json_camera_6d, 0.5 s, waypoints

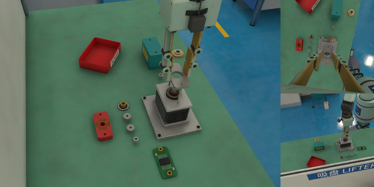R 107 -66 797, -3 68 73, 96 -17 21, 47. Base. Camera 732, 3 -68 -73
{"arm": {"position": [0.107, -0.066, 0.797], "rotation": [-0.268, -0.710, 0.651, 0.963, -0.173, 0.208], "gripper": 0.047}, "base": [0.000, 0.000, 0.000]}

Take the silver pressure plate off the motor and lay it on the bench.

{"arm": {"position": [0.084, -0.068, 0.735], "rotation": [-0.269, -0.710, 0.651, 0.963, -0.173, 0.209], "gripper": 0.037}, "base": [0.000, 0.000, 0.000]}
